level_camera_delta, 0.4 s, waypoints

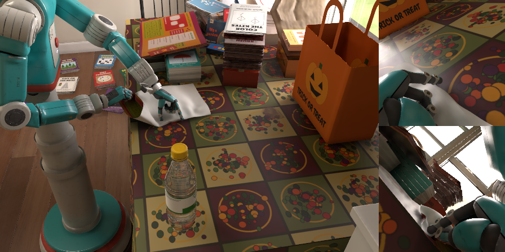R -200 641 950, 62 65 44, 57 -76 32, 0, tips 6 33 81, 13 33 83, 4 30 44, -6 27 39, -14 27 36. L -67 633 829, 2 85 -52, -100 0 -4, 28, tips 2 -9 82, 14 -70 82, 4 -23 48, -6 -23 42, -13 -23 39. Camera 1432, -1 63 78, 100 1 0

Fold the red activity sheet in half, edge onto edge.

R501502500500500500500t505506498i500492497m500499500r500500500l500499500 L491459514515491501516t505517498i500501500m500500501r500501501l501500500
